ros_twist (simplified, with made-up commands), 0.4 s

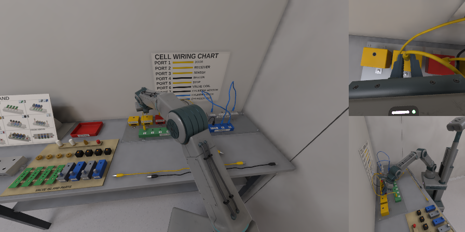R 603 527 114, 50 30 -82, 51 -86 0, 13. Base. Head 14 37. Camera 8 172 579, 77 20 -61, 25 -97 0

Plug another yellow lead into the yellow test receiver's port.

twist: {linear: {x: 0.007, y: 0.004, z: -0.024}, angular: {x: 0.00, y: -0.01, z: 0.00}}
gripper: {position: 0.000}
cmd_vel: {linear: {x: 0.000, y: 0.000}, angular: {z: 0.000}}
head: {pan: 0.00, tilt: 0.00}
